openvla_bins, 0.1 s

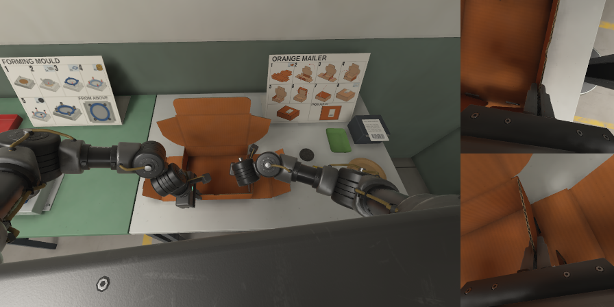R 62 66 843, 7 4 100, 99 13 -7, 3. L -117 157 750, 26 41 87, 2 90 -43, 3. Base. Head -7 60. Camera 790, 0 -50 -87

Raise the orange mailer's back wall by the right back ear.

128 128 128 127 129 128 0 128 128 127 128 126 128 42 128 128 128 128 128
